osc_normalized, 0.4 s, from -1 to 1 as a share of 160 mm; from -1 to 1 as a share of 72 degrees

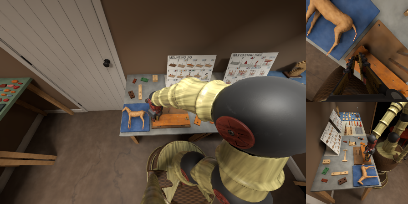R 337 175 72, -1 0 -100, 71 -70 -1, 12. Base. Head 0 58. Camera 42 193 801, 52 0 -85, 0 -100 0

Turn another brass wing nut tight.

[0.000, 0.001, 0.000, 0.001, 0.006, 0.067, 0.30, 0.000, 0.000, 0.000, 0.000, 0.000]
